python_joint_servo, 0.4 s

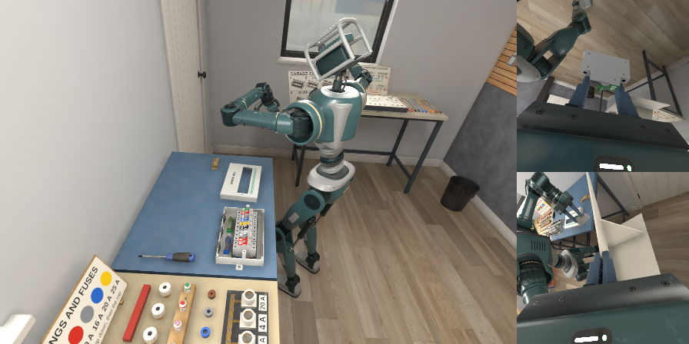R joints 98 81 -71 66 -46 115 -37, 383 -478 381, 8 76 -65, 72 -49 -49, 3. L joints 83 22 -81 104 -76 75 -41, 358 -54 198, -25 -42 -87, 86 -51 1, 44. Torso joints 448. Base. Camera -466 1125 847, 51 -64 -58, -75 -65 6
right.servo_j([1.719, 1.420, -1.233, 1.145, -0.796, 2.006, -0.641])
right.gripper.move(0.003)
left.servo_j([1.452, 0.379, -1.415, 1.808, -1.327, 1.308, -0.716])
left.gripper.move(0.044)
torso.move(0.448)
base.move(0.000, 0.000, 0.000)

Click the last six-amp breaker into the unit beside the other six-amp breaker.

right.servo_j([1.721, 1.418, -1.233, 1.146, -0.794, 2.008, -0.633])
right.gripper.move(0.005)
left.servo_j([1.453, 0.384, -1.414, 1.811, -1.324, 1.309, -0.716])
left.gripper.move(0.034)
base.move(0.000, 0.003, 0.016)
